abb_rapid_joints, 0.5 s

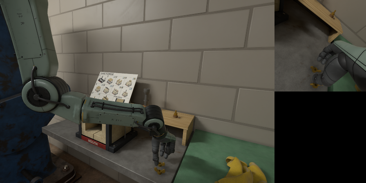R joints 36 2 81 30 -58 -55, 508 -190 823, 0 0 -100, 99 14 0, 48, tips 19 23 149, 31 90 150, 9 89 150, -14 48 80. Torso joints 824. Base. Camera 27 -512 1222, 69 70 -17, 72 -70 4
MoveAbsJ [36.3,1.7,80.9,29.9,-57.8,-55.1], vmax, fine, tool0;
g_MoveTo 47.8;
Set_thumb [19.5,22.7,148.6];
Set_index [30.7,90.0,150.3];
Set_middle [8.5,89.2,150.0];
Set_ring [-13.5,48.2,79.6];
Set_torso [823.9];
Set_base [0.0,0.0,0.0];

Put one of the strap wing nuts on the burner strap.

MoveAbsJ [36.3,1.9,79.2,30.3,-56.5,-56.0], vmax, fine, tool0;
g_MoveTo 28.3;
Set_thumb [19.5,32.7,148.6];
Set_index [30.7,79.7,150.3];
Set_middle [8.5,80.3,150.0];
Set_ring [-13.6,48.2,78.8];
